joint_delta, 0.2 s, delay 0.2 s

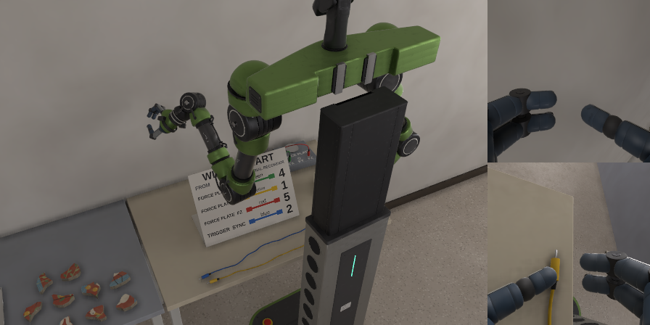R joints -91 -35 103 -19 -101 -112, 72 -248 47, -32 -67 -67, -90 -2 44, 22, tips 0 -20 129, 12 19 130, -12 19 131. L joints 5 12 120 -42 -101 -27, 622 387 432, 83 43 -35, -55 55 -63, 22, tips 0 20 129, 12 -19 131, -12 -19 130. Torso joints 755. Base. Camera -890 757 1487, 68 -35 -65, -48 -88 -3

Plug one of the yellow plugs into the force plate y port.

R501503496499501500501t500500500i500500500m500500500 L500500500500500500499t500501500i500500500m500499500 B500500500
